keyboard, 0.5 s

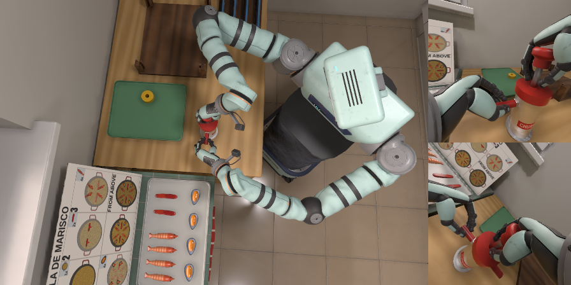R -21 915 276, 0 100 0, -100 0 -1, 13, tips 13 27 102, 20 54 104, 5 52 104. L -30 965 213, 3 61 79, 100 4 -7, 7, tips 13 -29 103, 18 -48 105, 2 -49 105. Base. Camera 1067, 0 98 21, 100 0 0

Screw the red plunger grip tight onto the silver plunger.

R> a1 r33 w1 z3 thumb 0 -5 0 index 0 4 0 middle 0 3 0 L> a1 w1 z7 thumb 2 12 3 index 0 -9 2 middle -1 -12 4
